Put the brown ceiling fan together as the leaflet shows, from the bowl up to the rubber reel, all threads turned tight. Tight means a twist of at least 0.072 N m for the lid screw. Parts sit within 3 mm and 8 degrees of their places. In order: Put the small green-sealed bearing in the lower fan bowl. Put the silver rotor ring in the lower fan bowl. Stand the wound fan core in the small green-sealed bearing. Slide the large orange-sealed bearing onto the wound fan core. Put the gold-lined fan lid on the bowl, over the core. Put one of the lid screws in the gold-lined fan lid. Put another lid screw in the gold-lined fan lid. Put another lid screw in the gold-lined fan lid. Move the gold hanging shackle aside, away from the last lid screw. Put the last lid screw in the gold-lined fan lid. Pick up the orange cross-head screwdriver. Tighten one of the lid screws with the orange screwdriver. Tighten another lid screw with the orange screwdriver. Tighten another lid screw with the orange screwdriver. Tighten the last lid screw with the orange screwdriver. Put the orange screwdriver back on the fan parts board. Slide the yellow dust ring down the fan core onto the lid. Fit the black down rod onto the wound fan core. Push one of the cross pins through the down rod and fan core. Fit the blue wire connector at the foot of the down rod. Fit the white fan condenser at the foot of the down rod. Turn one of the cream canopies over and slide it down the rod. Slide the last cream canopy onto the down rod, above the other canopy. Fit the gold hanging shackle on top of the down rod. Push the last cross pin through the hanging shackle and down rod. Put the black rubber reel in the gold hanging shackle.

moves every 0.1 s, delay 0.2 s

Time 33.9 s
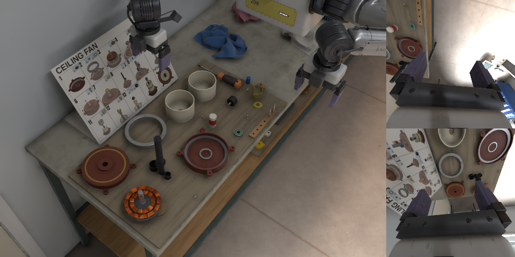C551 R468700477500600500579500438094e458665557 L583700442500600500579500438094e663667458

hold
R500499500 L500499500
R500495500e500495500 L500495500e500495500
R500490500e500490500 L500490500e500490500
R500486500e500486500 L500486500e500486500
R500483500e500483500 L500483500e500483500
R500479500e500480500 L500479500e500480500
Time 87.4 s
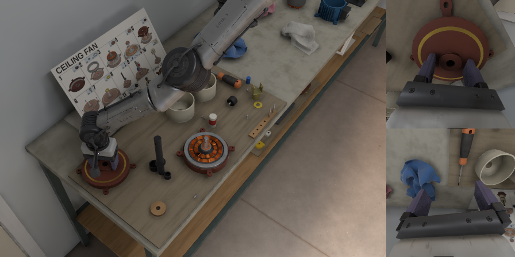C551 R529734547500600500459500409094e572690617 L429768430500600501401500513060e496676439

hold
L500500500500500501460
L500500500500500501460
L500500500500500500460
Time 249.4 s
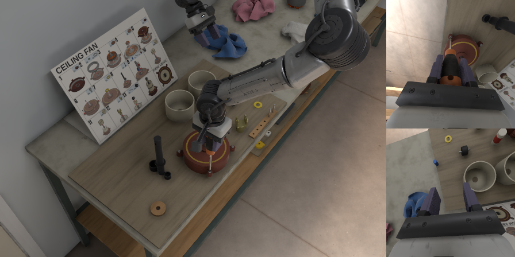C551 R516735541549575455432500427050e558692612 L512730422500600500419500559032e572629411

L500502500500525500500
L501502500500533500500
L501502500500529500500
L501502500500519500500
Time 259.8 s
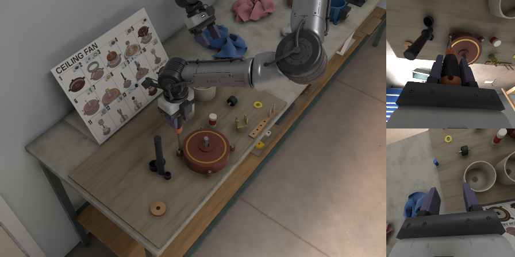C551 R516735541549575455432500427050e558692612 L488728441500600500569500573032e561650422

L500502500500501500500
L501502499500508500500
L501502499499518500500
L501502500499532500500
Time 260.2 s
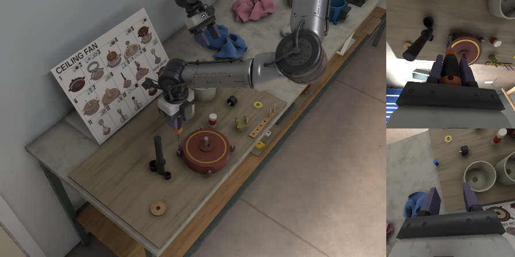C551 R516735541549575455432500427050e558692613 L488729441500600501569500572032e561651422

L500503500499544500500
L500502499500549500500e494491496
L501502499500551500500
L501503500499552500500
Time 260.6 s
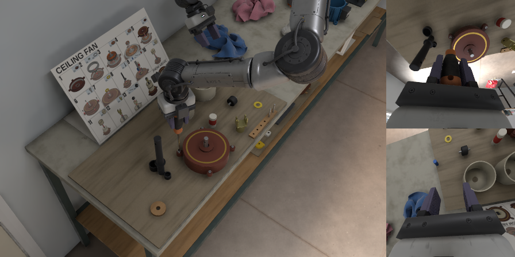C551 R516735541549574455432500427050e558692613 L488729441500600501594500535032e560649421

L501503500499552500500
L501503500499552500500
L501502500500552500500e493492497
L500502499500552500500
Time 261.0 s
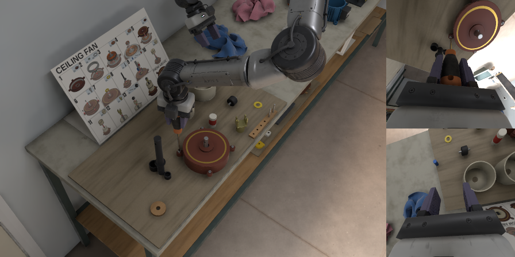C551 R516735541549575455432500427050e558692612 L488729441500600501591500459032e558646420

L500502500499552500500
L501502500499552500500
L501502500499552500500
L501502500499551500500
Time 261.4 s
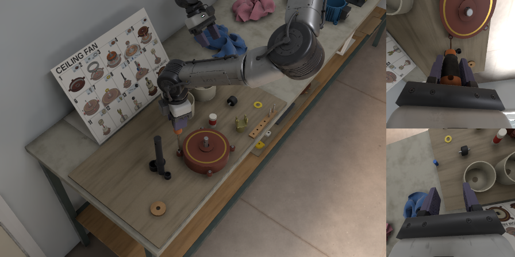C551 R516735541549575455432500427050e558692612 L488729441501600501536500407032e555643419

L500502500499552500500e493493498
L500502499500552499500
L500502499499552500500
L501502500499552500500
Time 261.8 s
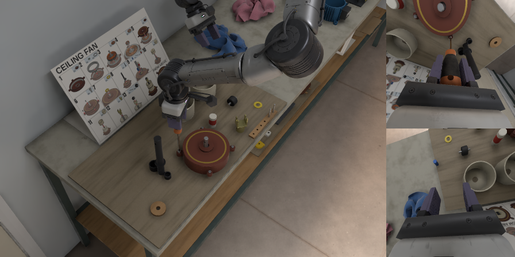C551 R516735541549575455432500427050e558692612 L488729441500600500459500409032e553640418

L501502500499552500500
L501502499499552500500e494492498
L501502499499552500500
L500502499499551500500
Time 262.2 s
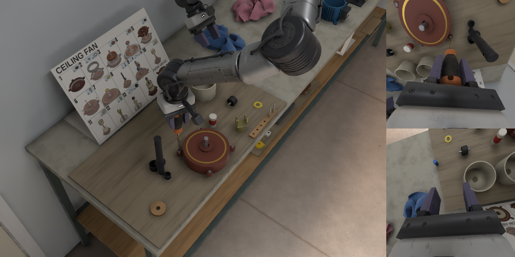C551 R516735541549575455432500427050e558692613 L488729441500600500407500464032e551638417

L500502500499552500500
L501502500499552500500
L501502500499552500500
L501502499499552500500
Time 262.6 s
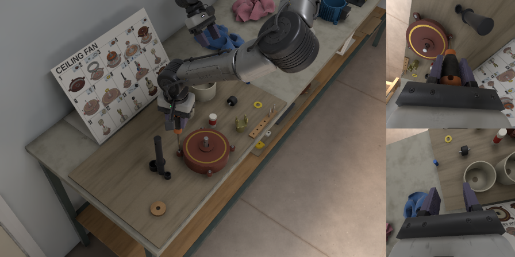C551 R516735541549575455432500427050e558692613 L488729441500600500409500540032e549635417

L500502499499551500500e492494500
L500502499499551500500
L500502499499548500500
L501502499499537500500
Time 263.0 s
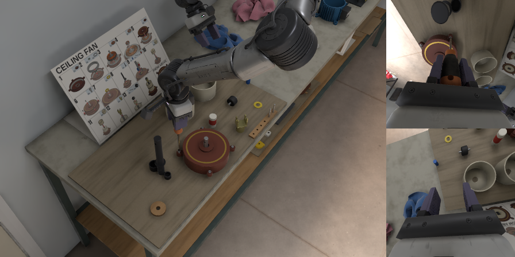C551 R516735541549575455432500427050e558692612 L488729441499600500463500593032e547632416

L501502499499525500500
L501502500499513500500
L500502500499505500500
hold
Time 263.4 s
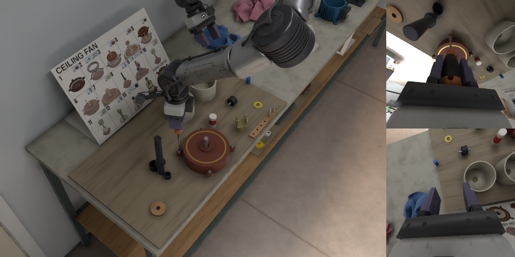C551 R516735541549575455432500427050e558692612 L488729441499600501515499599032e546630416

L501502499
L501501499
L501500499499497500500
L500499499499493500500
